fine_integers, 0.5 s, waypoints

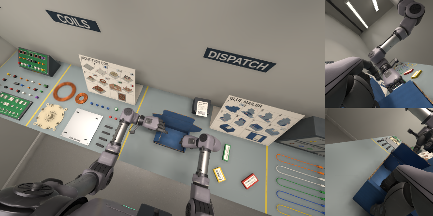R 322 -110 900, -3 8 -100, -9 99 9, 3, tips 15 33 124, 21 52 125, 5 51 124, -11 49 121, -29 52 109. L 356 54 1012, 1 -70 -71, -1 71 -70, 41, tips 15 -8 118, 24 -85 119, 5 -44 74, -11 -40 66, -27 -38 59. Base. Camera 214 16 1788, 35 10 -93, 28 -96 0
32247,-11024,89968,1481,-31123,-1313,343,1504,3315,12425,2087,5214,12461,500,5102,12444,-1097,4935,12108,-2910,5192,10852,35609,5399,101186,-140,29019,-11905,4079,1518,-830,11785,2412,-8461,11871,500,-4357,7434,-1133,-4029,6591,-2706,-3767,5917,0,0,0

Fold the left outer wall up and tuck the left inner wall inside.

32115,-10902,89566,1483,-31091,-1380,0,1753,6479,11069,1988,3477,11619,500,4515,12156,-1114,4546,11908,-2965,5164,10848,36122,6504,100341,-141,28834,-12358,4957,1577,-282,12516,2423,-8950,12600,500,-4362,7469,-1134,-4028,6599,-2711,-3690,5922,2,0,0
